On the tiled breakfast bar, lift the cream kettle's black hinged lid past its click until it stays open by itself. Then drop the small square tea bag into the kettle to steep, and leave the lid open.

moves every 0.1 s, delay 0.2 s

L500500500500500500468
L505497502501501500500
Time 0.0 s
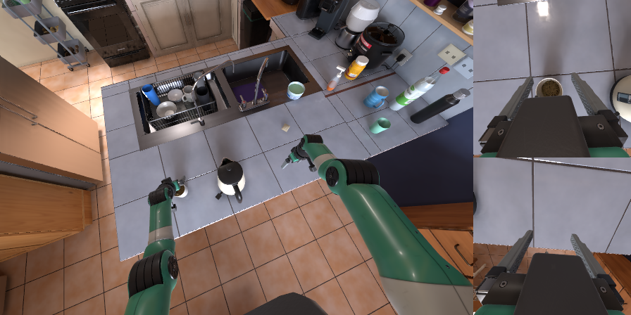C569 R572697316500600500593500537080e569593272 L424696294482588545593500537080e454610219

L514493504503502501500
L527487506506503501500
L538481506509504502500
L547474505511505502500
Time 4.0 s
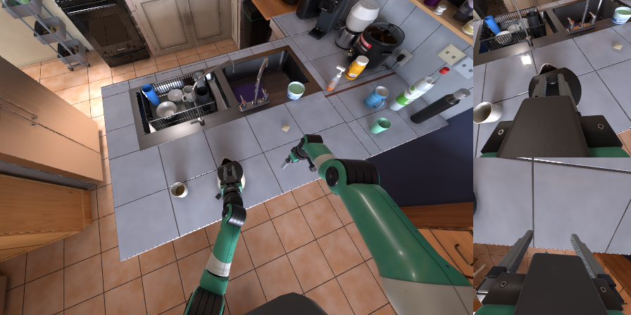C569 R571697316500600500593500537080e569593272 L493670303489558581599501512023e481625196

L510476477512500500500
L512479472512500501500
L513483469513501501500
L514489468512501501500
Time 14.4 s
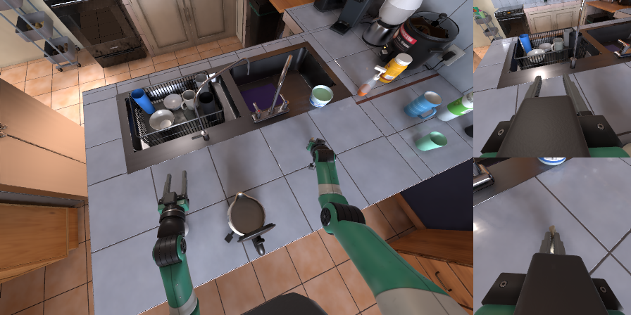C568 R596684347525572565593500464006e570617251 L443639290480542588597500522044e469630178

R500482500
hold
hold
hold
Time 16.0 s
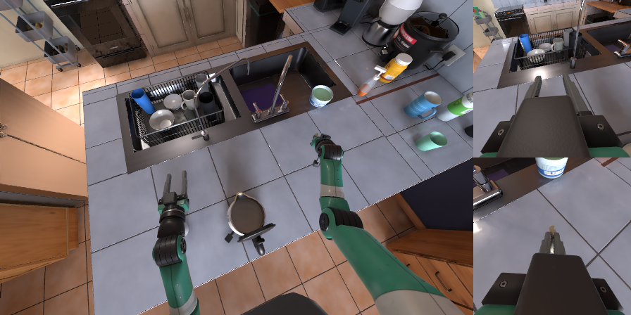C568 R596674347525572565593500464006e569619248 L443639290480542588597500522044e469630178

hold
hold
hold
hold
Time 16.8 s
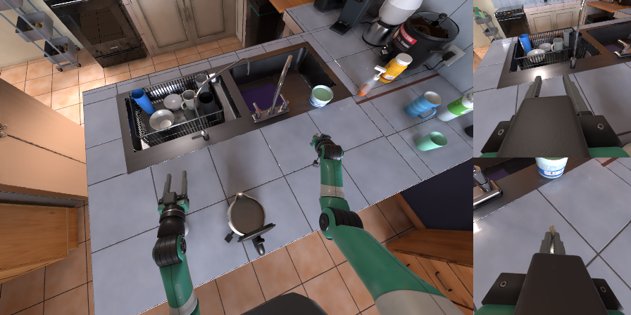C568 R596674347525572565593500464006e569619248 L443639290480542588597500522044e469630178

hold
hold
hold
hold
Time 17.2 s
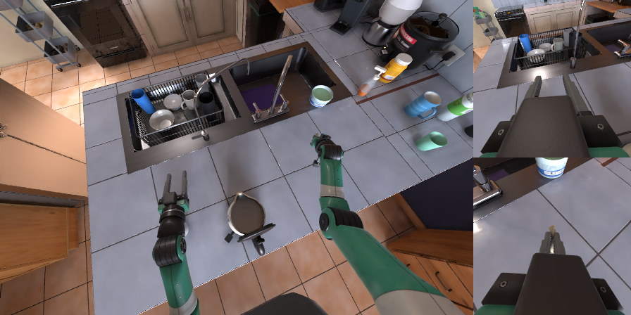C568 R596674347525572565593500464006e569619248 L443639290480542588597500522044e469630178

hold
hold
hold
hold
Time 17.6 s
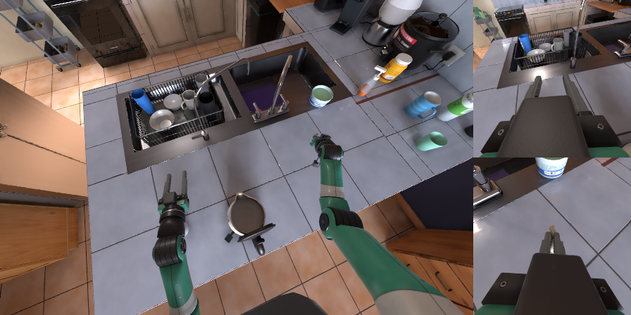C568 R596674347525572565593500464006e569619248 L443639290480542588597500522044e469630178

hold
hold
hold
hold
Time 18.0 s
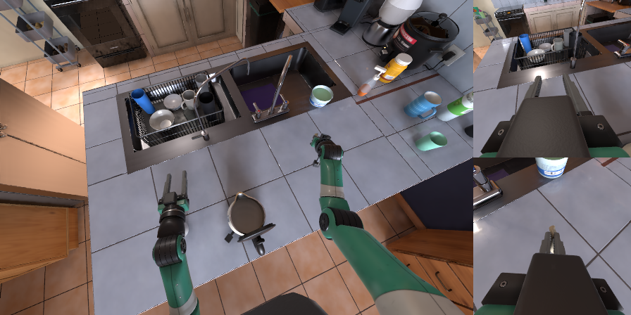C568 R596674347525572565593500464006e569619248 L443639290480542588597500522044e469630178

hold
hold
hold
hold
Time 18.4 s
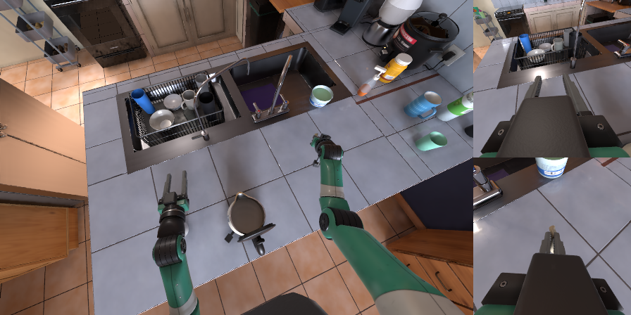C568 R596674347525572565593500464006e569619248 L443639290480542588597500522044e469630178

hold
R487499494504499498500
R473497487509497495500
R457496478514495494500
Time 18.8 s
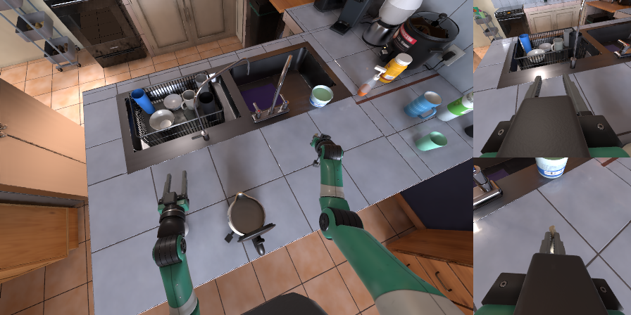C568 R596674347525572565593500464006e569619248 L443639290480542588597500522044e469630178

R448495473517492494500
R444493469519490495500
R442492466520488496500
R446490465520486497500
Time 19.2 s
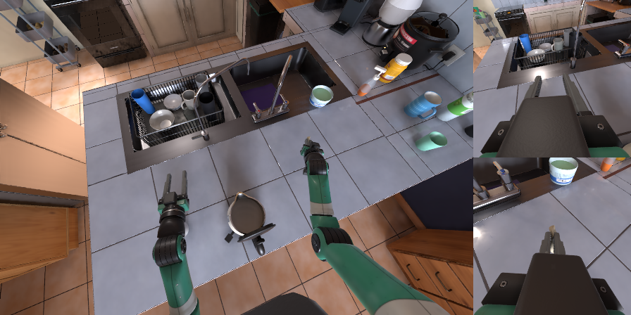C568 R582673340525560576595499469006e564626235 L443639290480542588597500522044e469630178

R450489465520484498500
R456487467519483499500
R460486468517481499500
R464485470516481499500
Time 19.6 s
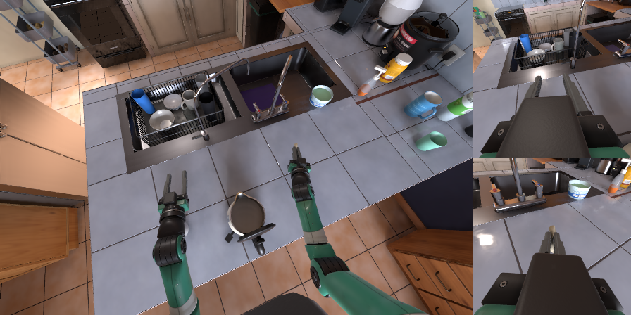C568 R564669327513538592599501486006e562630212 L443639290480542588597500522044e469630178

R466486471513480499500
R467485472513479499500
R467485472512478500500
R468484472511477500500
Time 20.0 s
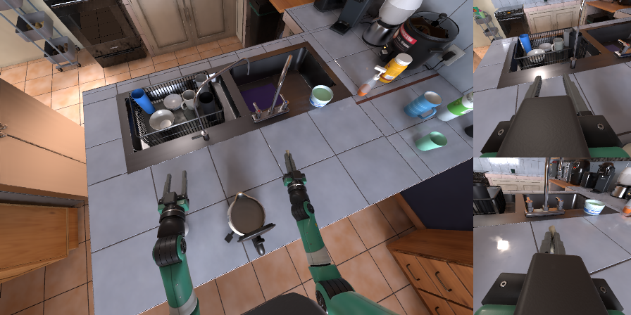C568 R552664317492523597600501508006e564629200 L443639290480542588597500522044e469630178

R467484472509477500500
R467485472507476499500
R468485472505476499500
R470484473504475499500
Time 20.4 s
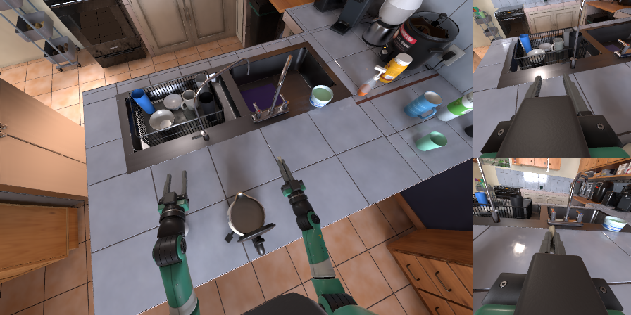C568 R541658308467512594594498533006e562628194 L443639290480542588597500522044e469630178

R472483474502475499500
R475482474501475499500
R477480475499475498500
R479478475498475498500
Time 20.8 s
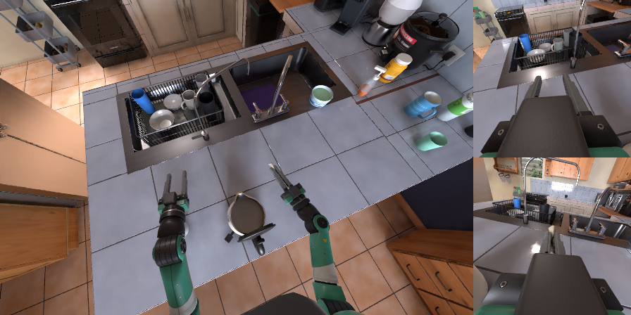C568 R532653299442509581581495558006e560628192 L443639290480542588597500522044e469630178

R481476475498475497500
R482475474498475496500
R483474474498475496500
R483474473497476495500
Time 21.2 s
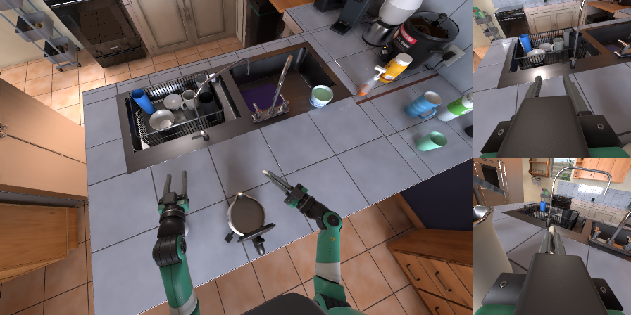C568 R526646291425513564564495576006e558628194 L443639290480542588597500522044e469630178

R482474471497476495500
R481475470497476494500
R481477469498476494500
R480480468498475494500
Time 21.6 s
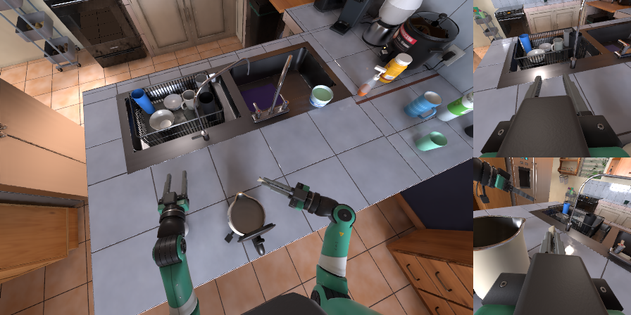C568 R519637281410520538538495592006e559629200 L443639290480542588597500522044e469630178

R479483467499475495500
R479487466499475495500
R480491466499475495500
R481497468498476495500
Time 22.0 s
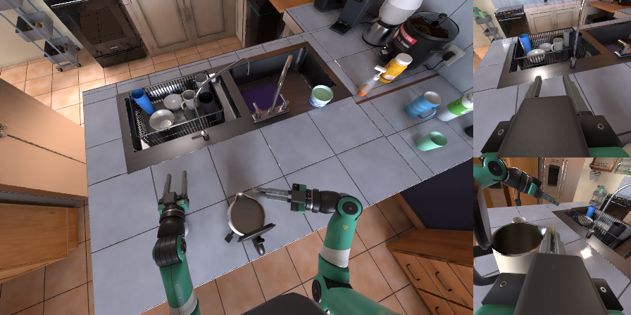C568 R513632271405527515514495599006e561630205 L443639290480542588597500522044e469630178

R483502471498478496500
R486509476498481497500
R489513481498484497500
R493512488498489498500
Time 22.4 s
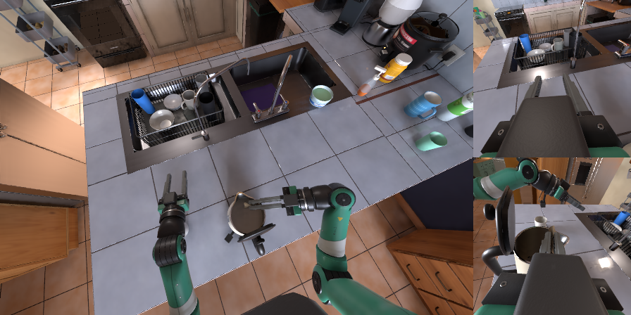C568 R507632261406532489488497599006e563630211 L443639290480542588597500522044e469630178

R496507494
hold
hold
R500500500
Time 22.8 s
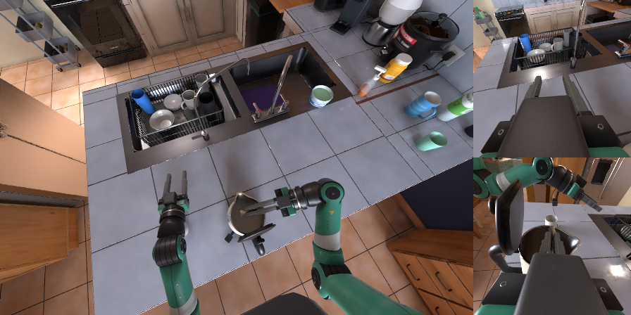C568 R505635257409534477476500597006e562630214 L443639290480542588597500522044e469630178

hold
hold
hold
hold
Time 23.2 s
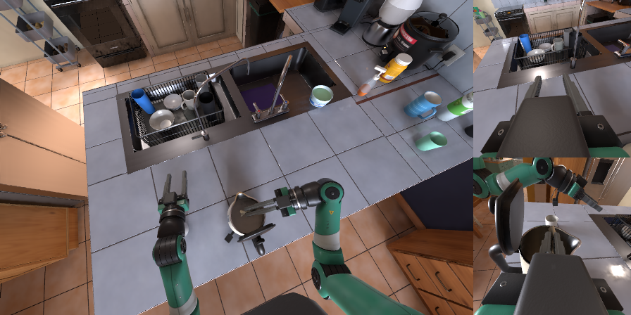C568 R505635256409534477476500597006e562630214 L443639290480542588597500522044e469630178

hold
hold
hold
hold
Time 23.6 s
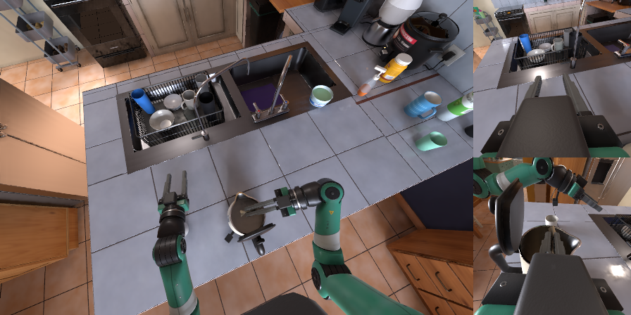C568 R505635256409534477476500597006e562630214 L443639290480542588597500522044e469630178

hold
hold
hold
hold
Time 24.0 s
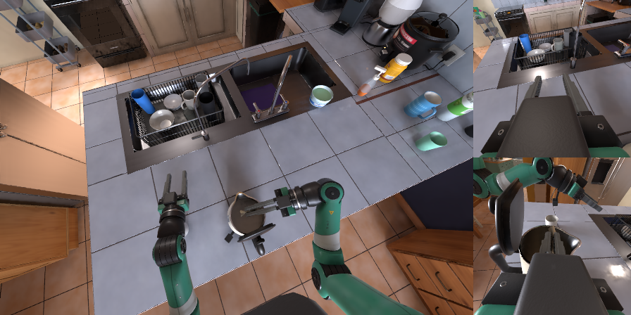C568 R505635256409534477476500597006e562630214 L443639290480542588597500522044e469630178

hold
hold
hold
hold
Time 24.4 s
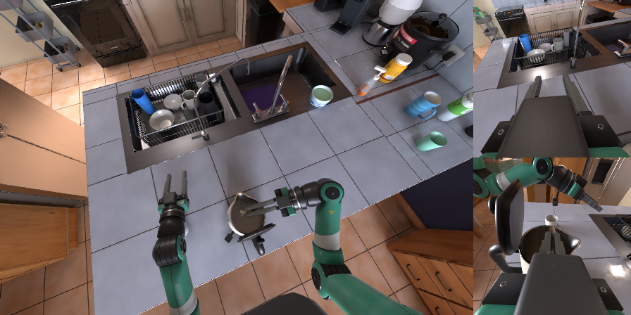C568 R505635256409534477476500597006e562630214 L443639290480542588597500522044e469630178

hold
hold
hold
hold
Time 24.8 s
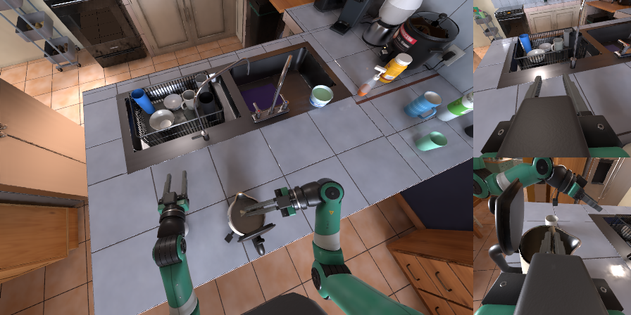C568 R505635256409534477476500597006e562630214 L443639290480542588597500522044e469630178

hold
hold
hold
hold
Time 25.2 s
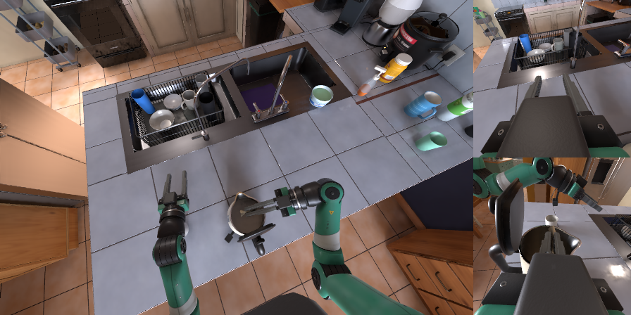C568 R505635256409534477476500597006e562630214 L443639290480542588597500522044e469630178

hold
hold
hold
hold
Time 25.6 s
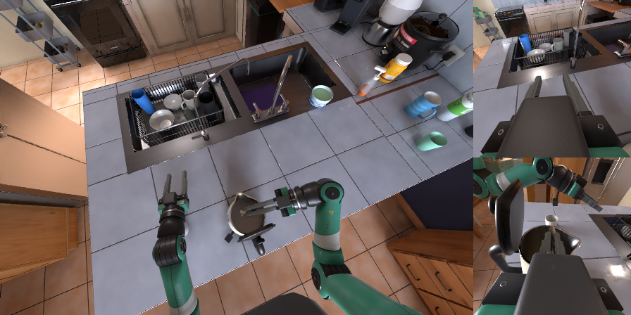C568 R505635256409534477476500597006e562630214 L443639290480542588597500522044e469630178

hold
hold
hold
hold
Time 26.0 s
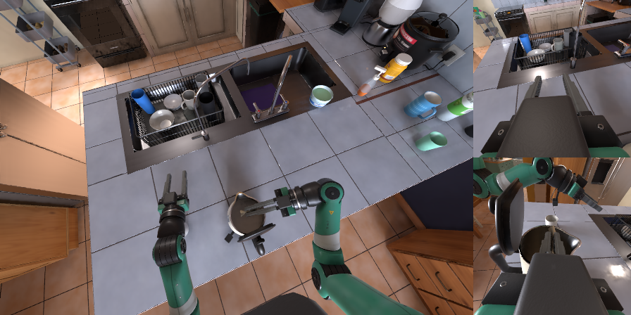C568 R505635256409534477476500597006e562630214 L443639290480542588597500522044e469630178

hold
hold
hold
hold
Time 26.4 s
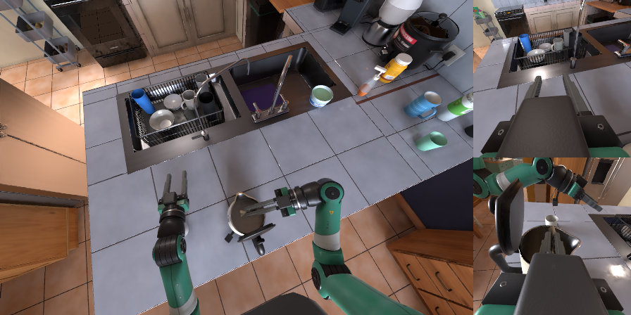C568 R505635256409534477476500597006e562630214 L443639290480542588597500522044e469630178

hold
R500500500500500500535
hold
hold
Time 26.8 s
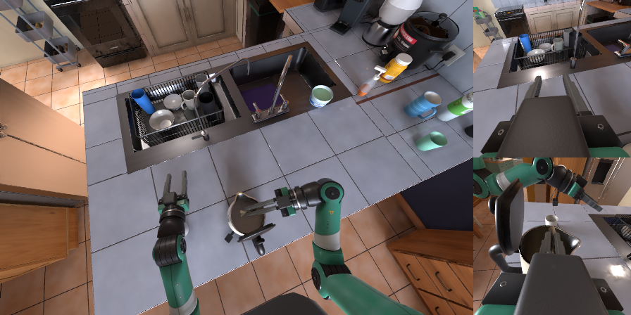C568 R505635256409534477476500597006e562630214 L443639290480542588597500522044e469630178

hold
hold
hold
R501498502
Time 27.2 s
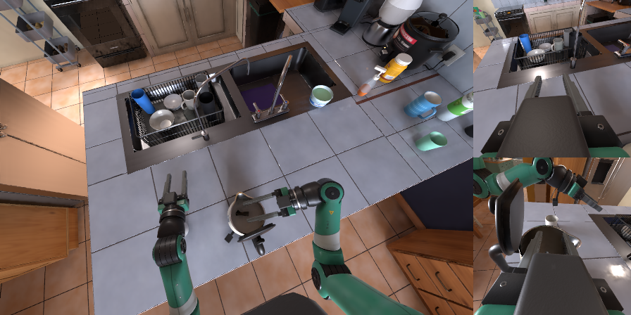C568 R505635256409534477476500597041e562630214 L443639290480542588597500522044e469630178

R505490511500502504500
R510480522500505509526
R518468533500507513500
R524461539500509516530
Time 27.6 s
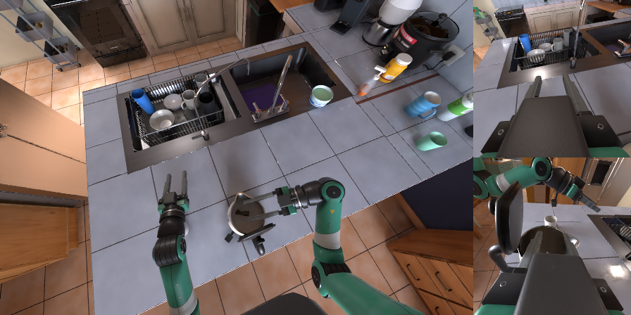C568 R505634258408532478477499597041e562630215 L443639290480542588597500522044e469630178

R530458540501509517500
R532459537501509517500
R532463531501508515500
R528469524501506512500
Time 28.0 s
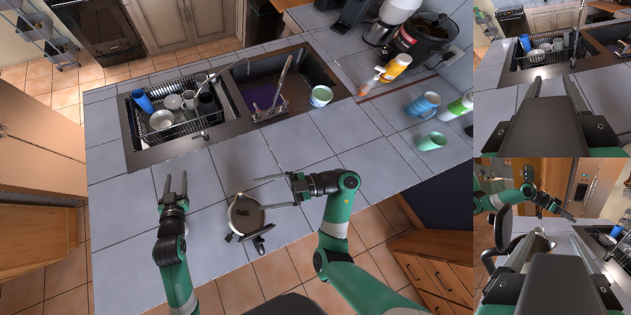C568 R514621271402516488487496599071e565629222 L443639290480542588598500522044e469630178

R519480515501504508500
hold
hold
hold
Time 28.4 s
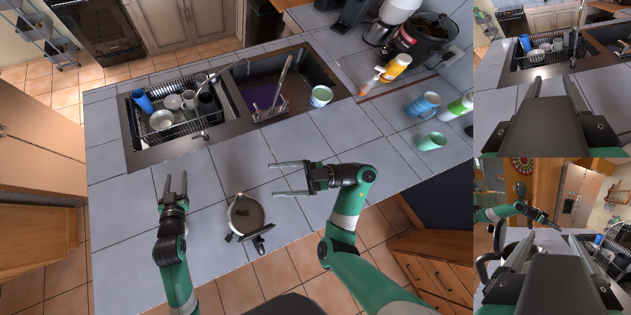C568 R522611278400502495494493600071e568627228 L443639290480542588597500522044e468630178

R500500500
hold
hold
hold
